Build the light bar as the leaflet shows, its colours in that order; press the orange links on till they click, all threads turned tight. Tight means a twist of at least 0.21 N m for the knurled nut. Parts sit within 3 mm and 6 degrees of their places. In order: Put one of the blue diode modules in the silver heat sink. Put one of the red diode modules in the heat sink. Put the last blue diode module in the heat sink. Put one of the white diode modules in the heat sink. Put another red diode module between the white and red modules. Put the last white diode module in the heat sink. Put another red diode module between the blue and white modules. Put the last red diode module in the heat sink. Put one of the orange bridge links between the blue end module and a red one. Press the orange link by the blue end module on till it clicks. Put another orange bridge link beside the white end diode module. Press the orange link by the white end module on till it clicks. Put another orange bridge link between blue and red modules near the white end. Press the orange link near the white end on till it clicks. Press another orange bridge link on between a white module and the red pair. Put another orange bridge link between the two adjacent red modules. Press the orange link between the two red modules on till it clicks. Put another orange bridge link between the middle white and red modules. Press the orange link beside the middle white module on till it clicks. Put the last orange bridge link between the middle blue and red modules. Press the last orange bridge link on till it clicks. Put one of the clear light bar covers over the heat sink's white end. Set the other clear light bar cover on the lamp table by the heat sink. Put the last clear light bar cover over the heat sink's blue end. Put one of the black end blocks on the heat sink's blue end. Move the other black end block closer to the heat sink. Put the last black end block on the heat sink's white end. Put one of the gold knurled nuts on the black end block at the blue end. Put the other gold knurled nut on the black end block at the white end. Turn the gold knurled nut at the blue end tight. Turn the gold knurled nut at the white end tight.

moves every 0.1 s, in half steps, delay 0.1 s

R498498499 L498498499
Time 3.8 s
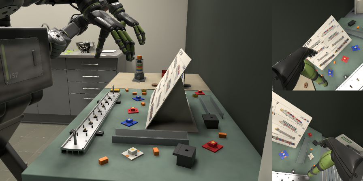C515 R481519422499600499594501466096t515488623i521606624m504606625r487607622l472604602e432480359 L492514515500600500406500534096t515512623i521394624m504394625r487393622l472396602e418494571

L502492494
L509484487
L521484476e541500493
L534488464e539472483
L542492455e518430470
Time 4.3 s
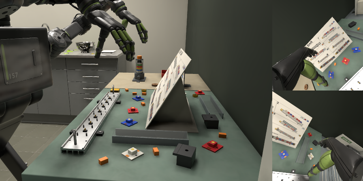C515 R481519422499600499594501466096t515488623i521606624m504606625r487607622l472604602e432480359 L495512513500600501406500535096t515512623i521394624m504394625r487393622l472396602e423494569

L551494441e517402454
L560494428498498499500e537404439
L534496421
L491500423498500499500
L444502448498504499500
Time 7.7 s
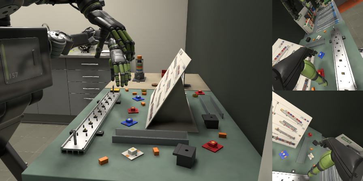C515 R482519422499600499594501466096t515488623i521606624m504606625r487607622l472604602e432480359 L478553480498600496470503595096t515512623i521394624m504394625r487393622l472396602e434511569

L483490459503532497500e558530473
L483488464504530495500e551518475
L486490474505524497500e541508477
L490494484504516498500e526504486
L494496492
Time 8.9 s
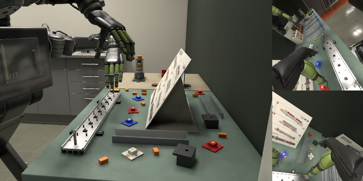C515 R482519422499600499594501466096t515488623i521606624m504606625r487607622l472604602e432480359 L475551470500600500499500600096t515512623i521394624m504394625r487393622l472396602e450518561

Li495500500m501555462r502563467l506554496
Lm502540457r503550448l507560468
Li498500500m502517470l505538455
Lm501504488l501511465
Lm500501494l500500486
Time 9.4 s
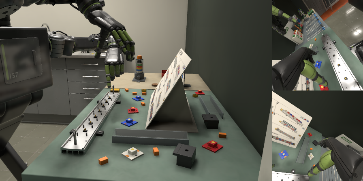C515 R482519422499600499594501466096t515488623i521606624m504606625r487607622l472604602e432480359 L474551470500600500499500600071t515512623i516396624m506456582r490460575l479462576e450518562

Lm500500495r500499495l500499494
R497488497
R497474497e492482503
R499446492e476458506
R506416481e471452506
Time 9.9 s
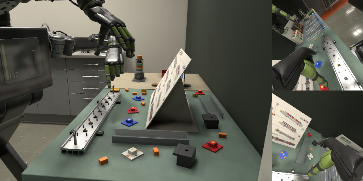C515 R482515422499600499594501466096t515488623i521606624m504606625r487607622l472604602e431479359 L475551470500600500499500600072t515512623i515394624m506456574r490460566l478461560e450518562

R513406461
R524414436
R537438413
R543464397
R532486387
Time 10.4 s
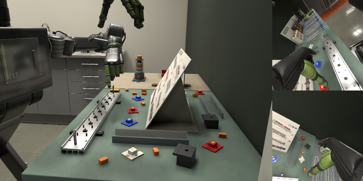C515 R489494406499600500594501466096t515488623i521606624m504606625r487607622l472604602e424471356 L474551470500600500499500600072t515512623i515394624m506456574r490460566l478461560e450519561

R515494383500500497500
R480498392
R437498411
R406496434
R389496456
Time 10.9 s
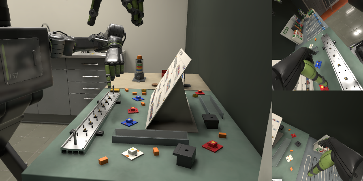C515 R484493378500600500594500466096t515488623i521606624m504606625r487607622l472604602e413477339 L475551470500600500499500600072t515512623i515394624m506456574r490460566l478461560e450518562

R386500469
R392502475
R416508480502500501500
R450514488
R476512495
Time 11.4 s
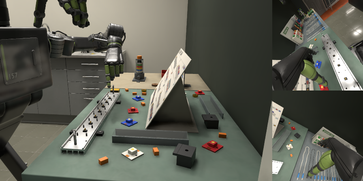C515 R458495370501600500594499466096t515488623i521606624m504606625r487607622l472604602e394481325 L474551470500600500499500600072t515512623i515394624m506456574r490460566l478461560e450519562

hold
hold
R499498502
hold
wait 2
R496498499
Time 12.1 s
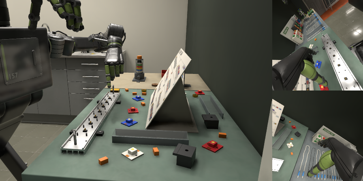C515 R456496370500600500594500466096t515488623i521606624m504606625r487607622l472604602e392483323 L474551470500600500499500600072t515512623i515394624m506456574r490460566l478461560e450519562

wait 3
R497498500
R498500506506500500500e494496500
R498504514513500501500e491498498
R499508523520500502500
R498510533527500502500
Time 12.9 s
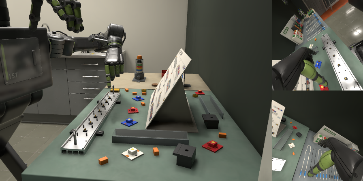C515 R456497372500600505594502466096t515488623i521606624m504606625r487607622l472604602e391482323 L474551470500600500499500600072t515512623i515394624m506456574r490460566l478461560e450519562

R496510541536500505500e498514493
R493510550546502505500e494516492
R492504557554504508500e494520489
R489496565563506513500e494522489
R488488569571508519500e492524488
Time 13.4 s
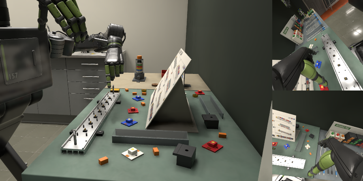C515 R455499386495591541593519469096t515488623i521606624m504606625r487607622l472604602e390486321 L474551470500600500499500600072t515512623i515394624m506456574r490460566l478461560e450519562

R486476568578512523500e492528488
R486458562586516530500e488530487
R487442555592518538500e489532488
R494426540595522546500e486530488
R504414522601524554500e484530488
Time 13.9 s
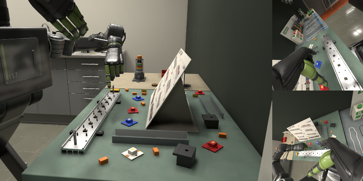C515 R452488406488534593579560488096t515488623i521606624m504606625r487607622l472604602e388494318 L474551470500600500499500600072t515512623i515394624m506456574r490460566l478461560e450519562

R515408498605526562500e482536487
R528408471607526569500e481534489
R543416448608524574500e478532489
R554432433609522576500e481530491
R560456425606518577500e485530492
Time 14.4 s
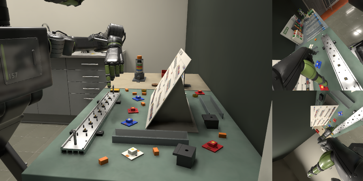C515 R458463405516449584540582542096t515488623i521606624m504606625r487607622l472604602e383502315 L474551470500600500499500600072t515512623i515394624m506456574r490460566l478461560e450518562

R564482421601518575500
R567510415599518576500
R566540409599518578500
R561570412596518579500
R553594419593518579500
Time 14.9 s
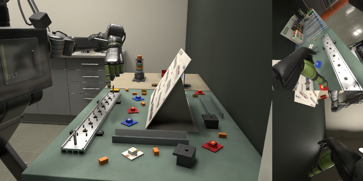C515 R480459377581441503509517598096t515488623i521606624m504606625r487607622l472604602e380509314 L474551470500600500499500600072t515512623i515394624m506456574r490460566l478461560e450519562

R538614429587520576500
R521628439583524575500e491524498
R504636453579524574500e490522499
R488638468571526573500e491514498
R472636481564526569500e492514501
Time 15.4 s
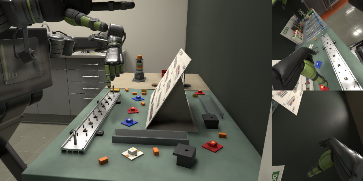C515 R490495357591526468541455579096t515488623i521606624m504606625r487607622l472604602e377515313 L474551470500600500499500600072t515512623i515394624m506456574r490460566l478461560e450519562

R458628490557526566500e490514499
R449616495551526563500e490512499
R442602502544526559500e494508500
R438588507535524554500e493510499
R438574510529520549500
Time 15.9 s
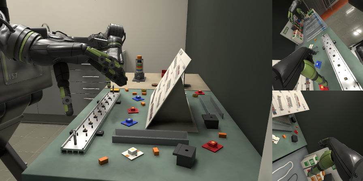C515 R477532355546587481585463538096t515488623i521606624m504606625r487607622l472604602e374519313 L474551470500600500499500600072t515512623i515394624m506456574r490460566l478461560e450519562

R443560511524518542500
R448546511518516537500
R457536510513512530500
R465526507510510522500
R475516505508508515500
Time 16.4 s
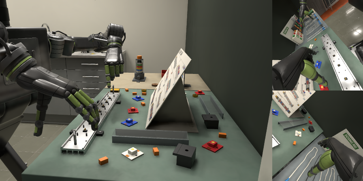C515 R461549358508600497598493518096t515488623i521606624m504606625r487607622l472604602e373520313 L474551470500600500499500600072t515512623i515394624m506456574r490460566l478461560e450519562

R486506504503504508500
hold
hold
hold
hold
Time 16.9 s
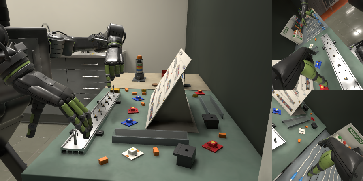C515 R457551359500600500599500514096t515488623i521606624m504606625r487607622l472604602e372520313 L474551470500600500499500600072t515512623i515394624m506456574r490460566l478461560e450519562

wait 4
Ri499500500m500491500r500498500
Ri497500500m500470494r500475500l501490505
Ri495500500m501448474r501445484l504460505
Ri495500500m502450454r502442459l507438483
Rm502471458r502463447l506449456
Rm501491476l503477457
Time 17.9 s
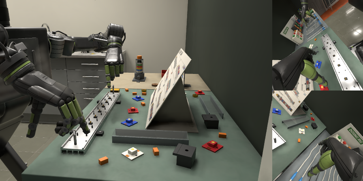C515 R457551359500600500599500514076t515488623i516605624m505553599r488552604l476561606e372520313 L474551470500600500499500600072t515512623i515394624m506456574r490460566l478461560e450519562

Rl500498475
Rm500500498r500500496l500501494
Rl501500498
Rl501500498
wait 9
Rt500505502i500490502 L508490499500498500500t500495501i500505501
